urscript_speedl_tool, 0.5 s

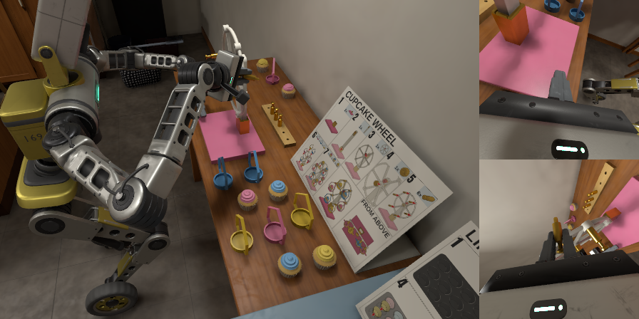R 15 440 773, 52 41 75, -28 91 -30, 14. L -137 716 980, 33 56 -76, -92 0 -40, 0. Base. Camera 768, 0 70 72, 100 0 0

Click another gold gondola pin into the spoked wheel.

speedl(in_tool([-0.183, -0.038, -0.052, 0.18, -0.10, -0.59]), a=5) # right
rq_move(255) # right
speedl(in_tool([0.000, 0.000, 0.000, 0.00, 0.00, 0.00]), a=5) # left
rq_move(254) # left
set_base([0.000, 0.000, 0.000])
